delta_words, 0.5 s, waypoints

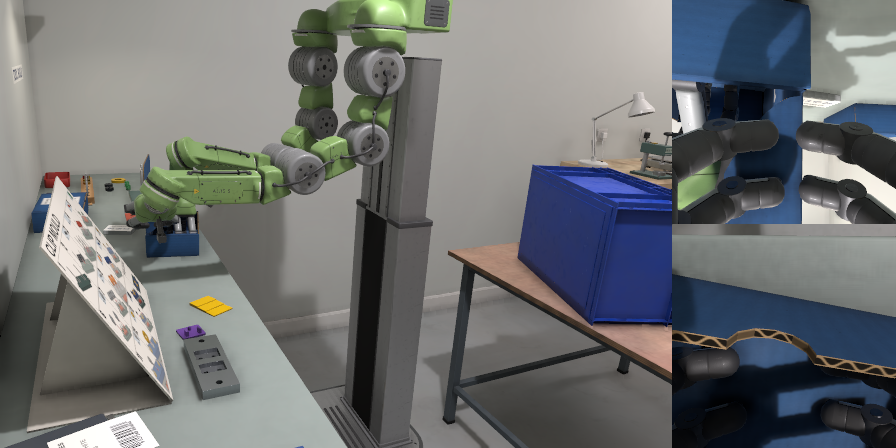R -405 505 1386, -7 100 -3, 45 1 -89, 41, tips 19 -31 129, 18 26 128, -18 29 130, -18 -30 130. L -445 403 1282, -39 52 76, -89 0 -45, 9, tips 18 14 131, 18 -11 131, -18 -7 129, -18 17 132. Base. Camera 505, 2 29 96, 100 -5 0

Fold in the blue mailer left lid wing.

R right 2 down 6 tipaway 0 open 4t500501501i500503502m500500500r500500500 L left 2 down 1 away 3 tipaway 0 close 9t500495500i500504500m500500501r500496498 B500500500
